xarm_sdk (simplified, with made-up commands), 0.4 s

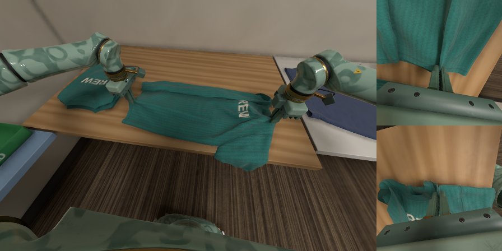R 547 -268 55, 4 0 -100, -100 -6 -4, 5. L 563 316 55, 4 -1 -100, -100 7 -4, 4. Base. Head 9 54. Camera 190 11 447, 58 9 -81, 15 -99 0
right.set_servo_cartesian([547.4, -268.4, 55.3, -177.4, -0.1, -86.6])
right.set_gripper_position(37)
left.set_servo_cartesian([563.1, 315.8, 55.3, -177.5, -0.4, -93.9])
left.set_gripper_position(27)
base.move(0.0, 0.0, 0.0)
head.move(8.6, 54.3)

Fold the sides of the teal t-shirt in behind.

right.set_servo_cartesian([547.3, -271.3, 91.2, -175.1, -0.3, -86.7])
right.set_gripper_position(27)
left.set_servo_cartesian([562.0, 317.2, 94.3, -175.7, -0.1, -93.7])
left.set_gripper_position(17)
base.move(0.1, 0.0, 0.0)
